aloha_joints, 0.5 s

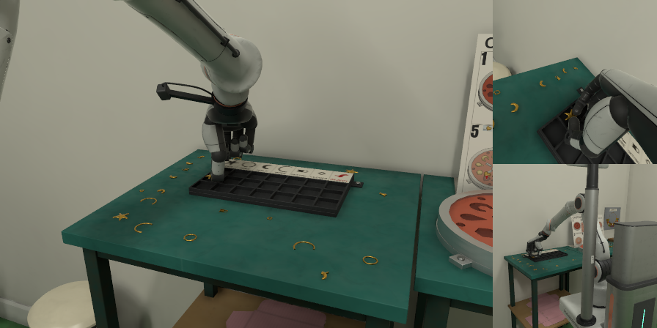R joints -8 19 100 27 39 -63, 675 182 865, -3 6 -100, 81 59 1, 0, tips 24 52 155, 26 79 156, 9 62 96, -14 59 85, -31 57 77. Torso joints 374. Base. Camera 16 -345 1198, 78 53 -34, 56 -83 -2
[-0.134, 0.331, 1.741, 0.467, 0.687, -1.102, 0.00, 0.024, 0.052, 0.155, 0.026, 0.079, 0.156, 0.009, 0.062, 0.096, -0.014, 0.059, 0.085, -0.031, 0.057, 0.077, 0.374, 0.000, 0.000, 0.000]

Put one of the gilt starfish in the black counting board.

[-0.128, 0.332, 1.738, 0.467, 0.692, -1.108, 0.01, 0.024, 0.049, 0.155, 0.026, 0.081, 0.156, 0.009, 0.062, 0.096, -0.014, 0.059, 0.085, -0.030, 0.057, 0.078, 0.374, 0.000, 0.000, 0.000]
